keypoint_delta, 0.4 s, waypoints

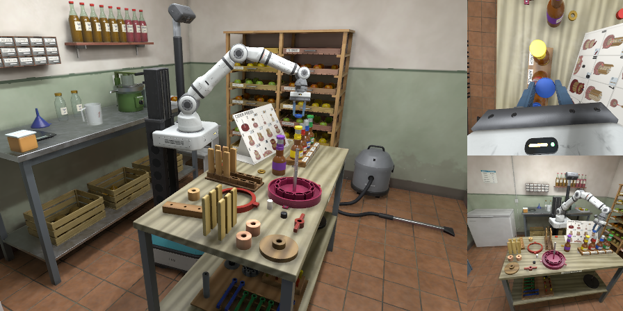R 367 384 1673, -8 96 -26, -96 0 28, 40. Base. Camera 647, 0 35 93, 100 0 0

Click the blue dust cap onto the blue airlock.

R558505585493499502508499497 B500500500
